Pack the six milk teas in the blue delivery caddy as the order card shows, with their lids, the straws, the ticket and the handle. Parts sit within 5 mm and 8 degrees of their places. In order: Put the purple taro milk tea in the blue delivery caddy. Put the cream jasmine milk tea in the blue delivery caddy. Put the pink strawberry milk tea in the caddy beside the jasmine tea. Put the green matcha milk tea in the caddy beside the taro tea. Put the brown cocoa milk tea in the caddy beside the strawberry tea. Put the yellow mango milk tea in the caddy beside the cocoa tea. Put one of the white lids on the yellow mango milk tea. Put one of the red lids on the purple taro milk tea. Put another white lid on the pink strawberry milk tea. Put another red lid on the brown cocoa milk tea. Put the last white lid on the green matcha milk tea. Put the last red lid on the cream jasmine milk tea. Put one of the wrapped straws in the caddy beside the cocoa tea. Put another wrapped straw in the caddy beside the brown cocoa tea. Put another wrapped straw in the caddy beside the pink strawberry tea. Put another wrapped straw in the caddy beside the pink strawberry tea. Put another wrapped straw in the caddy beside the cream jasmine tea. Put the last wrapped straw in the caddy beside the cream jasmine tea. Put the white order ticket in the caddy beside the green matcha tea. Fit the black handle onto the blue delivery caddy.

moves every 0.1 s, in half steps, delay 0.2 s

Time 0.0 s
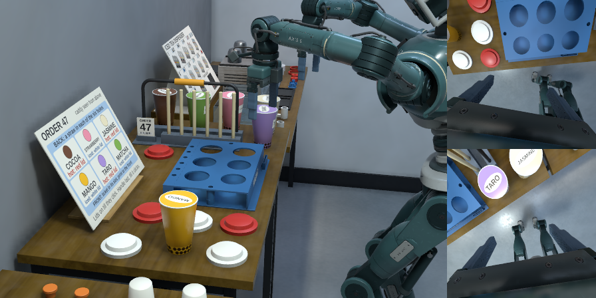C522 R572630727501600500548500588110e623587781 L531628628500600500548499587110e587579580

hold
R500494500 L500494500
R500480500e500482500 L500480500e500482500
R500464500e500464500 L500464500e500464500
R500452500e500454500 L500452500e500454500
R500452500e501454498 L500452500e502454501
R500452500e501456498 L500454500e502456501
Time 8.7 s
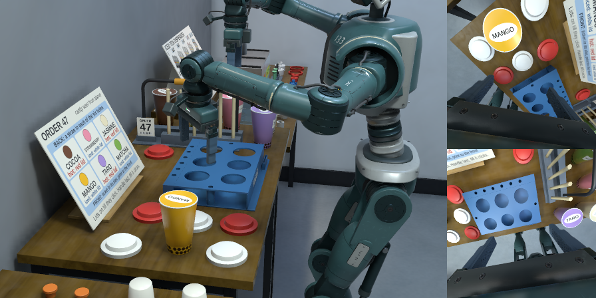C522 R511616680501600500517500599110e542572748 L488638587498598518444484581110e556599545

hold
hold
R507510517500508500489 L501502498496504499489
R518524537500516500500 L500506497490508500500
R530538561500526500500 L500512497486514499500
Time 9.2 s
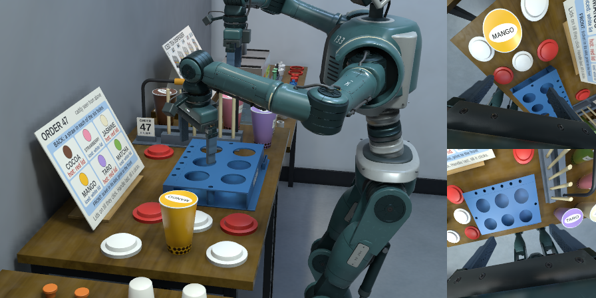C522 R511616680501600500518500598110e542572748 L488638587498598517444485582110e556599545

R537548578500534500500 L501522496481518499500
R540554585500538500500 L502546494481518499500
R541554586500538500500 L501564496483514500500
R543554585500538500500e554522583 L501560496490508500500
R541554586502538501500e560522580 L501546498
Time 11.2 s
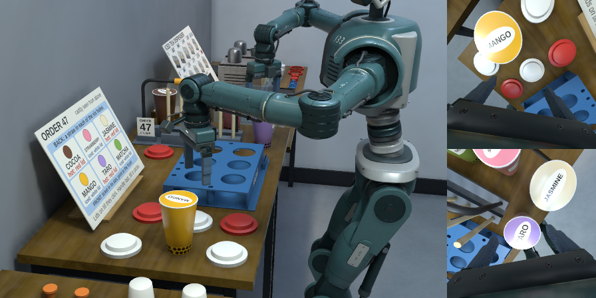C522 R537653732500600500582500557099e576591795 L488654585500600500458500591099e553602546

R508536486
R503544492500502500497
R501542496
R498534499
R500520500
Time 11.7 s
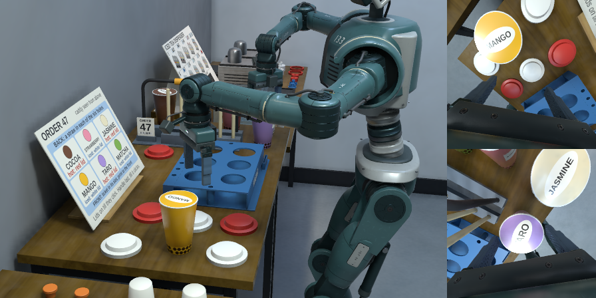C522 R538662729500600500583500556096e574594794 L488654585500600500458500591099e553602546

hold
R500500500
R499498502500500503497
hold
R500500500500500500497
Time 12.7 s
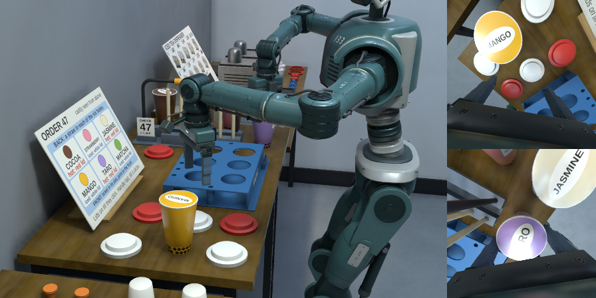C522 R538665729499600500582500557089e574596794 L488654585500600500458500591099e553602547

R500496500
R500480497
R497458490
R488438469e472468480
R481428444e451460465
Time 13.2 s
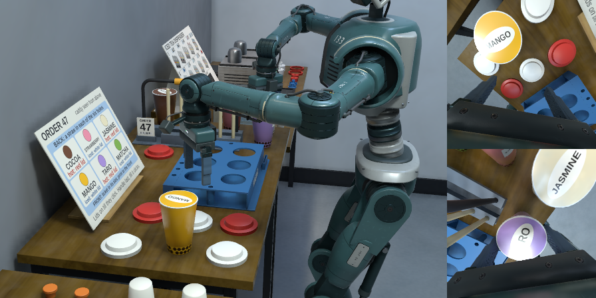C522 R538663729500600500583500556089e574596794 L488654585500600500458500591099e553602547

R474432427e436462449
R472440416e429468437
R472452409e430470430
R472462406e434474423
R471474403e440480420
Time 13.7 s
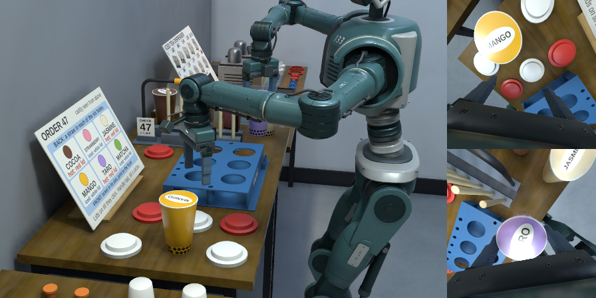C522 R532647711500600501583500556089e560587783 L488653585500600500458500591099e553602547

R471482400e443488412
R472488399497500500500e449492409
R474496400e456498407
R472498401e463500404
R472498401e470500402
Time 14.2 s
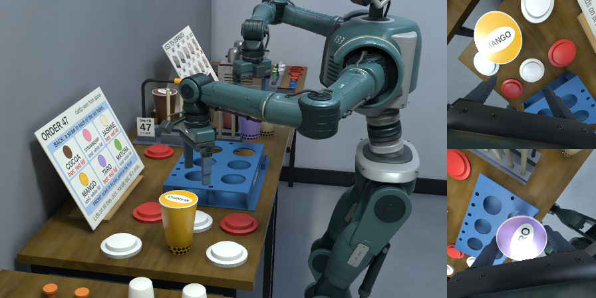C522 R524642685500600500583500556089e544582760 L488654585500600500458500591099e553602547

R472498399e476502399
R475504408e483506407
R483518438e489516436
R491530471500498500500e495518469
R495524494e499510492
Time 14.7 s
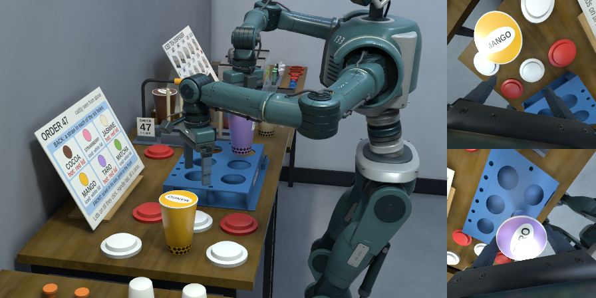C522 R517643659500600500583500556089e536583734 L488654585500600500458500591099e553602547

hold
hold
hold
hold
R502516501
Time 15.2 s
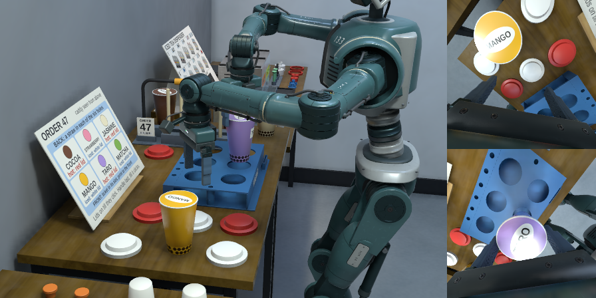C522 R516647658500600500582500557089e536586730 L488654585500600500458500591099e553602547

R500538503
R500558503
R499566502
R501558498
R501540498500500500510
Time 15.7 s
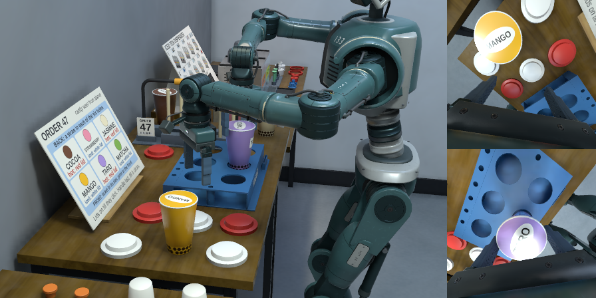C522 R516657658500600500582500557089e535589730 L488654585500600500458500591099e553602547

R500520500
hold
hold
R502496501
R502478501
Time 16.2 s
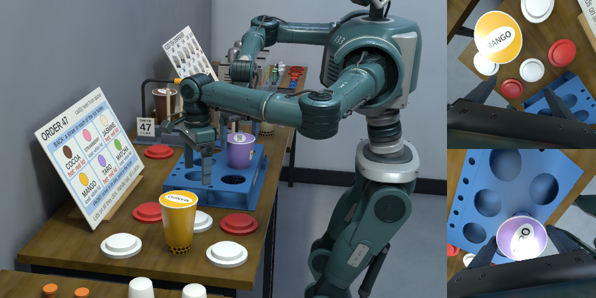C522 R516664658500600500582500557099e535595729 L488654585500600500458500591099e553602546

R501460506
R508454533
R517458566
R522474590
R526488600
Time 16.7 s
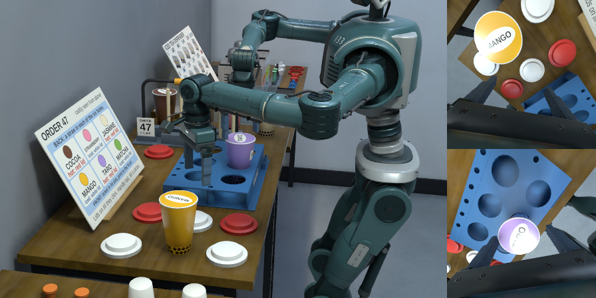C522 R517658661499600501582500557099e535591733 L488654585500600500458500591099e553602546

R527496606
R527496606
R526496605e548490598
R526494607
R526496605
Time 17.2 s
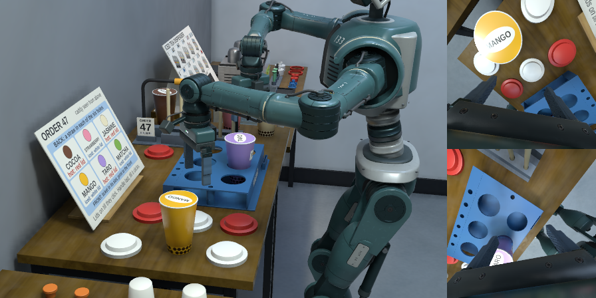C522 R525653690500600500582500557099e542588759 L488654585500600500458500591099e553602546

R527496606
R527496606
R529496604
R529496604e593502569
R527494603
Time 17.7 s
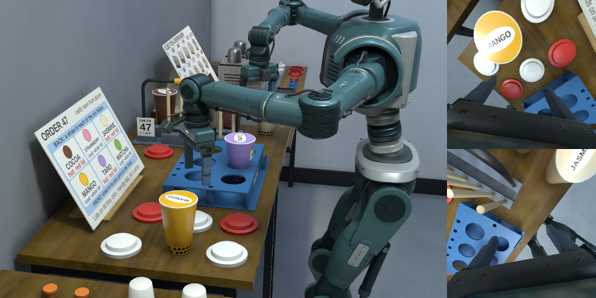C522 R531652715500600500582500557099e561587784 L488654585500600500458500591099e553602546

R527494606501500498500
R527496606
R529496604501500498500
R526500597
R518516567
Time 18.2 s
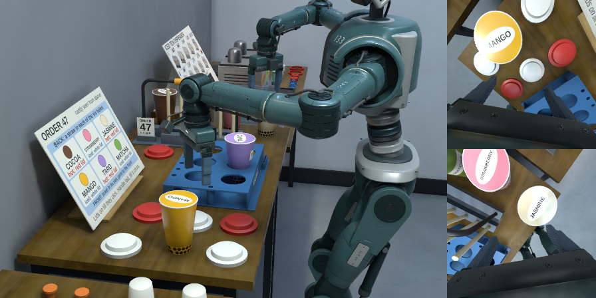C522 R540651746500600499582500557099e588590800 L488654585500600500458500591099e553602546

R508532533
R502524511
hold
R500500500
hold
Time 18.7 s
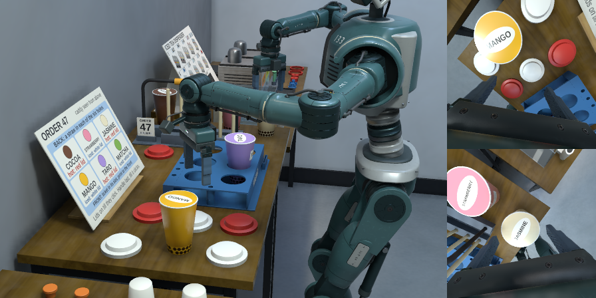C522 R543655758500600499582500557099e603594803 L488654585500600500458500591099e553602546

hold
R498520496
R496540495501498498497
R498550496
R498546499
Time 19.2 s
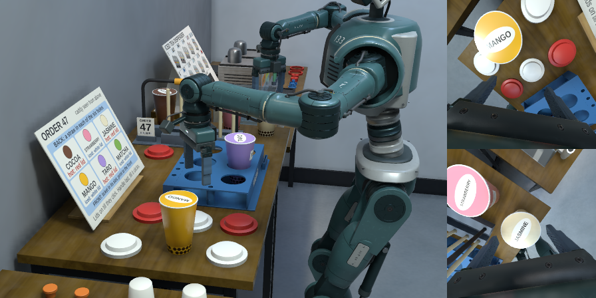C522 R543658758501600500582500557099e602595803 L488654585500600500458500591099e553602547

R500528500
hold
R500500500
R500500500500500500497
hold
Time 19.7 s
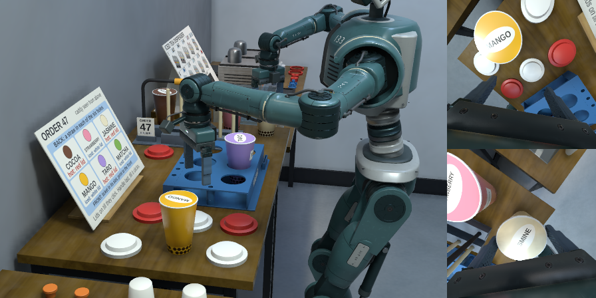C522 R543665757501600500581499558096e600597803 L488654585500600500458500591099e553602547

R500500500500500500497
hold
R500500500500500500497
hold
R500496500
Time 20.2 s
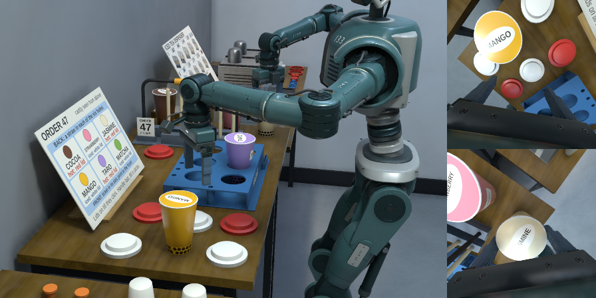C522 R543665757501600500582499558090e600597803 L488654585500600500458500591099e553602547

R500480497
R498460489e496484499 Le501500498
R490450459e467478494
R481448427e438474487
R476454406499500502500e414472473
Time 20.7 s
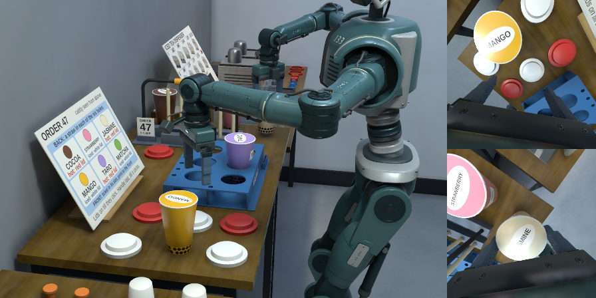C522 R542660756501600500582499558090e600595803 L488654585500600500458500591099e553602547

R476460404e412474469
R477462402e409472459
R475462401e405470447
R471466403e412472441
R463468404e415474434
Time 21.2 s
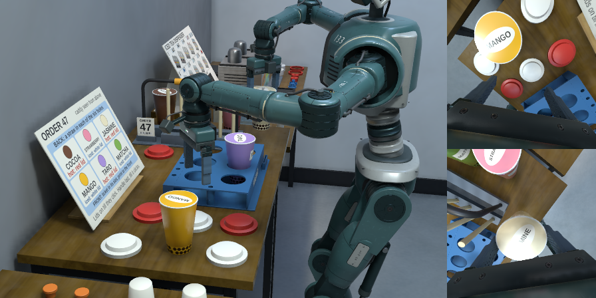C522 R536650731501600500582499558090e578588796 L488653585500600500458500591099e553601546

R452472409e419478427
R443476415e428484426
R433484422e436490425
R424488431e445494426
R418492439e450502425
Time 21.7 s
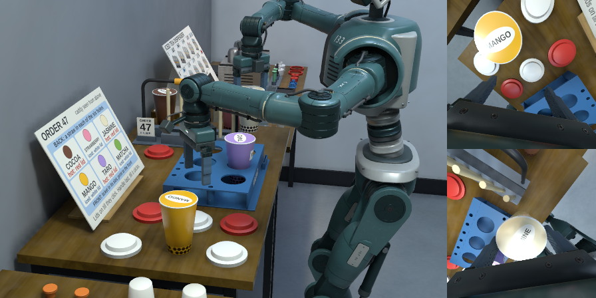C522 R524643707501600500582499558090e556582777 L488654585500600500458500591099e553601547

R413496443498500499500e456504424
R412500444
R419504449
R445518468
R472530487
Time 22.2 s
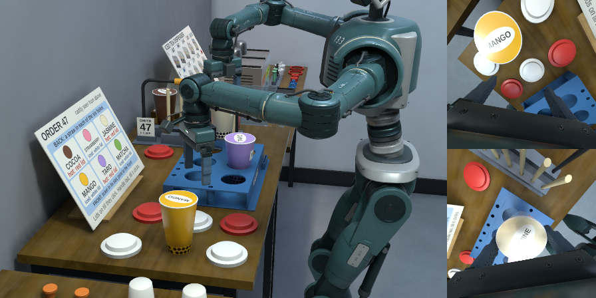C522 R503642692502600500582498557090e542583756 L488654585500600500458500591099e553602547

R490522500
R497506500
hold
hold
R500496503
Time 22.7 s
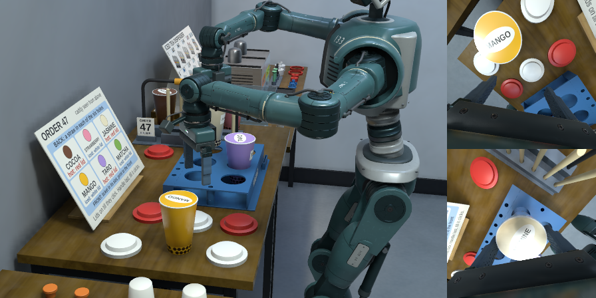C522 R496647687501600500582499558090e538586748 L488654585500600500458500591099e553602547

hold
hold
hold
R499516502
R498538503
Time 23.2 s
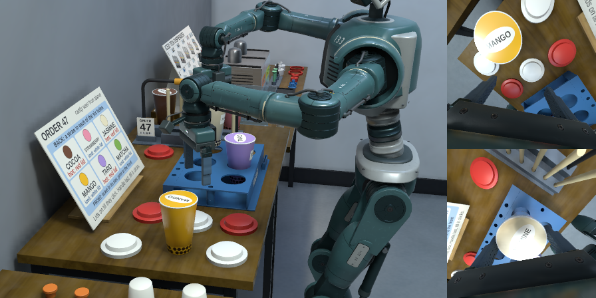C522 R496647687501600500582499558090e539586748 L488654585500600500458500591099e553602547

R499558502
R500564500
R500556500
R500540500500500500509
R500520500
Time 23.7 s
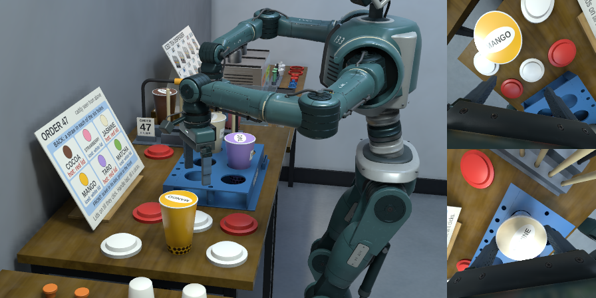C522 R495661688501600500582499558090e538592748 L488654585500600500458500591099e553602547

hold
hold
R500498500
R500480500
R502456501
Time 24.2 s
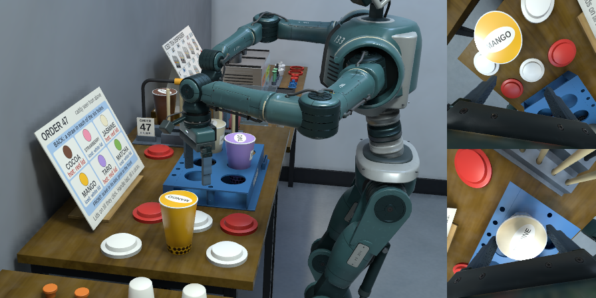C522 R495664688501600500582499558099e538595748 L488654585500600500458500591099e553602546

R504428508
R506412519500498500500
R508410543
R512422565500496500500
R517448586500494500500
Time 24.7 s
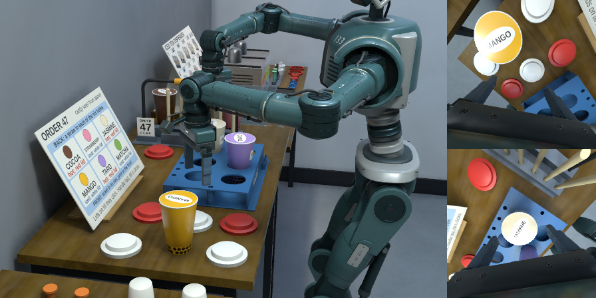C522 R496648690501600500581499558099e539588750 L488654585500600500458500591099e553602547

R519470597500494500500e543482578
R520484606500494500500
R521488604500494500500
R521490604503494500500
R520490603503494500500
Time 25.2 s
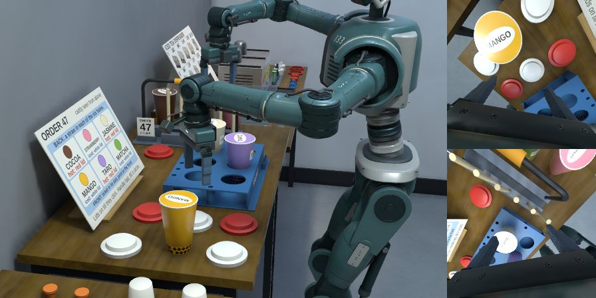C522 R501637715500600499578500562099e549582769 L488654585500600500458500591099e553601546

R520490606501494498500
R521490608500492500500
R522492607500492500500e561504549
R521496604500494500500e558504542
R520514598501494498500e555514537
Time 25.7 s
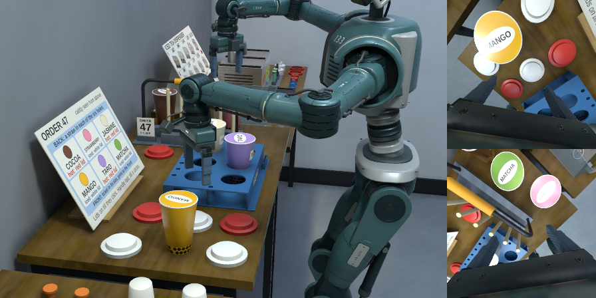C522 R506635740500600500574500567099e565584786 L488654585500600500458500591099e553601546

R518538592503494500500e551520532
R513568568
R507584545500498500500
R504578522
R500554507
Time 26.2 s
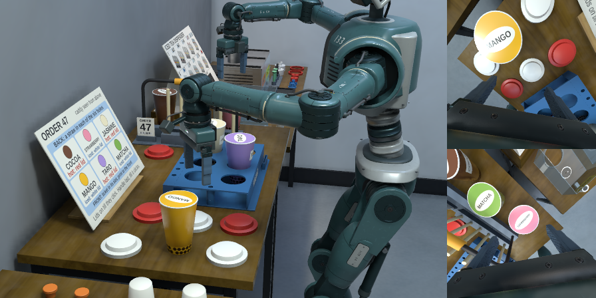C522 R511644765500600500571500571099e579588796 L488653585500600500458500591099e553602546

R500528500
hold
hold
R498500499
hold
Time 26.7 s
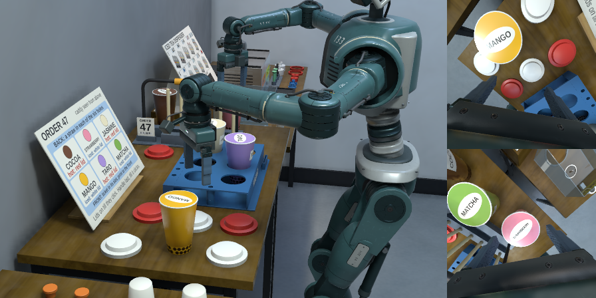C522 R511654767500600500570500571099e580592797 L488654585500600500458500591099e553602546

hold
R500512497
R499524494
R501536496
R501540498502500501497
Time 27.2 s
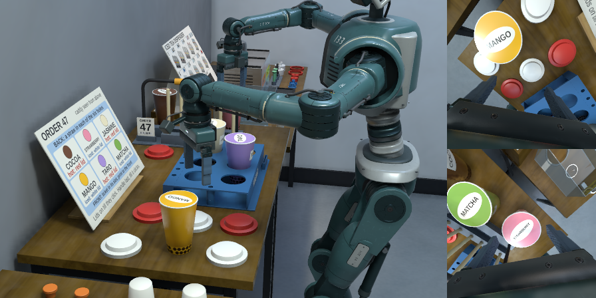C522 R511656767500600500570500571099e580593797 L488654585500600500458500591099e553602547

R500538500
R500530500500500500497
R500516500
R500506500
hold
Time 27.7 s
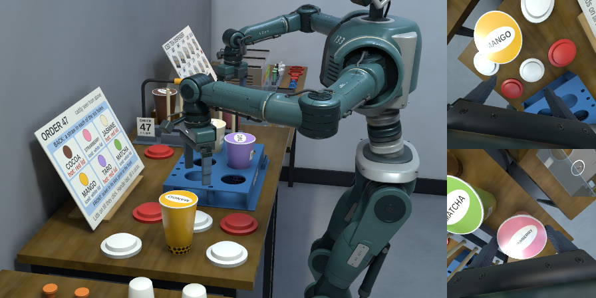C522 R511665766500600500570500571094e579596796 L488654585500600500458500591099e553602547

R498500499500500500497
hold
R500500500500500500497
hold
R500500500500500500497
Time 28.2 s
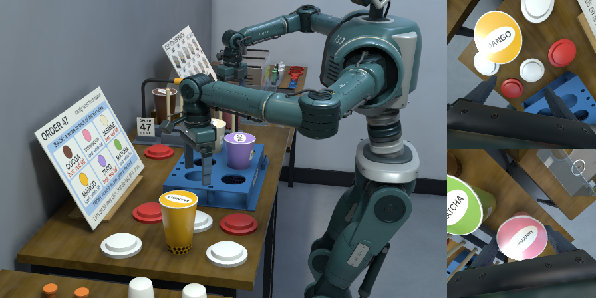C522 R511666766500600500570500571089e579596796 L488654585500600500458500591099e553602547

hold
R500496500
R501476498
R504450498
R518422488
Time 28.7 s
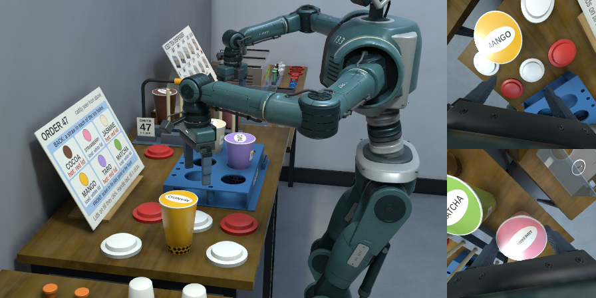C522 R511665766500600500570500571089e579596796 L488654585500600500458500591099e553602546

R535404478502502501500e526464509
R551402467e532464511
R560408462500504500500e532474511
R564414459e533474509
R565414461500504500500
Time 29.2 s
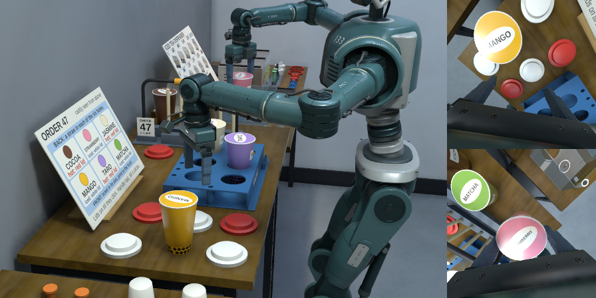C522 R518646762500600501571500570089e584590798 L488653585500600500458500591099e553601547

R563416457
R556418446500502500500
R536440425498504499500
R514462404
R496480389499504502500e427456457
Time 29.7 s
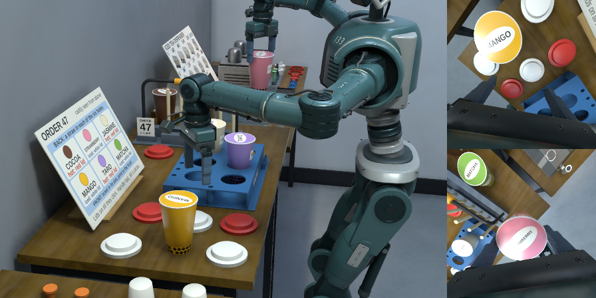C522 R534624750500600501573500568089e590583799 L488653585500600500458500591099e553602547

R487492385499504502500e420458447
R484498385498504499500e415462437
R477500388498504499500
R463498390499504502500
R451498396499504502500
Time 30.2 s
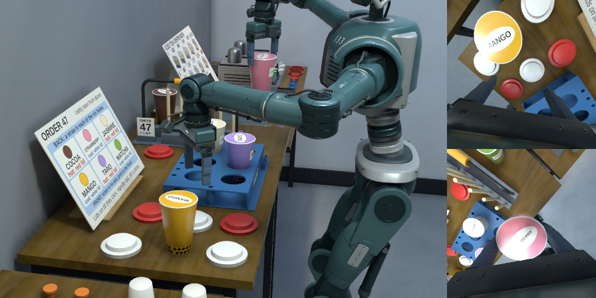C522 R534619720500600501576499565089e571573787 L488653585500600500458500591099e553602547

R438498404498504499500
R429498410498504499500e438490408
R425498412499504502500e447490405
R425498412499504502500
R424498414500504500500
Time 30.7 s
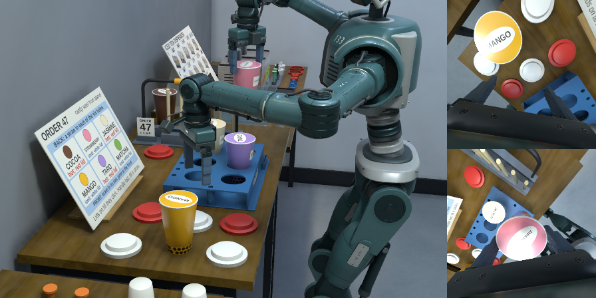C522 R519620694501600501578499562089e551569765 L488654585500600500458500591099e553601547

R424498414500506500500
R424500414
R428506419499504502500
R437536433499504502500
R452570451
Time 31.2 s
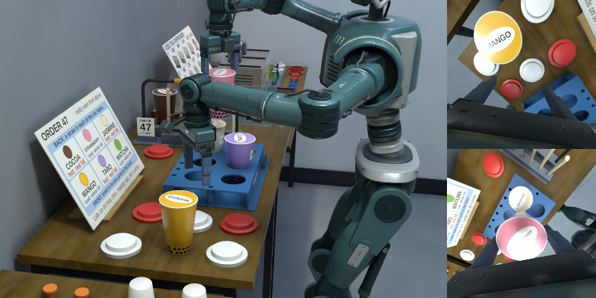C522 R501620674501600501581499559089e540570737 L488654585500600500458500591099e553601547

R473596476
R489602492
R496586502
R499560502
R500530503
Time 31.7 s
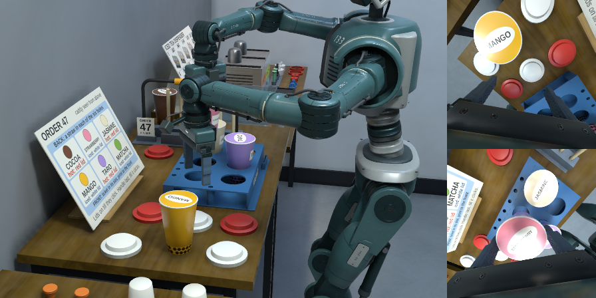C522 R491639662500600501582500558089e536582722 L488654585500600500458500591099e553601547

R502508501
hold
hold
hold
R498516499
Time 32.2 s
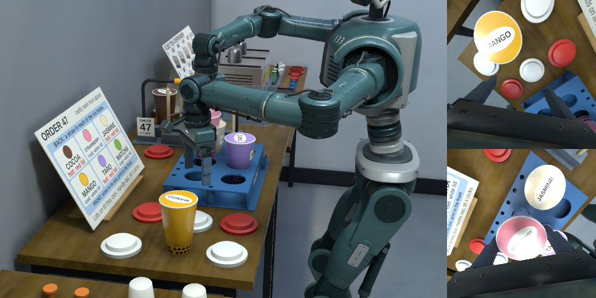C522 R491647663500600501582500558089e535586723 L488654585500600500458500591099e553601546

R497538498
R500556497
R498562499
R500554500
R500542500500502500510
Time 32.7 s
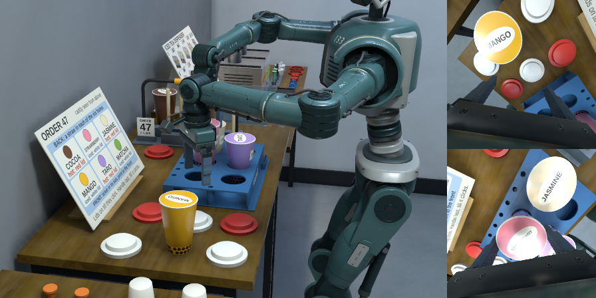C522 R491657662500600501581500558089e535590722 L488654585500600500458500591099e553601546

R502520501
R502504501500500500500
R500500500
R500498500
R500480500
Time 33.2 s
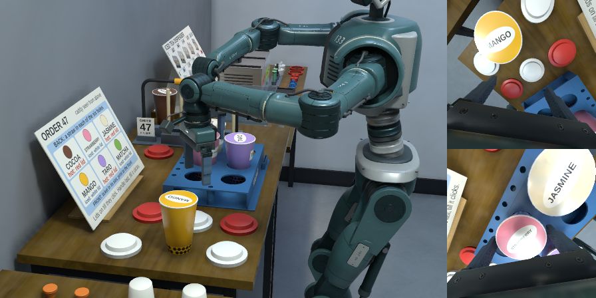C522 R491664662500600501582500558099e535595721 L488654585500600500458500591099e553601546

R500458503
R499438519
R497428542e504452540
R494440570
R492460593
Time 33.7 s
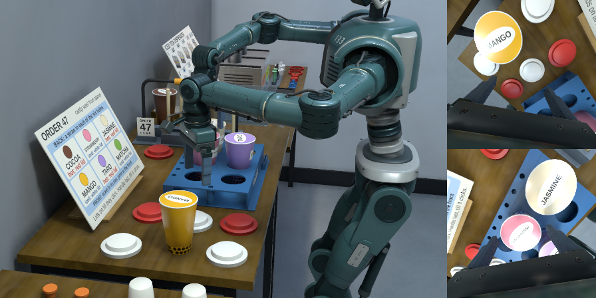C522 R490654665500600501582500558099e535591723 L488654585500600500458500591099e553601546

R490472603
R491476602
R492476600
R491476602
R490476603
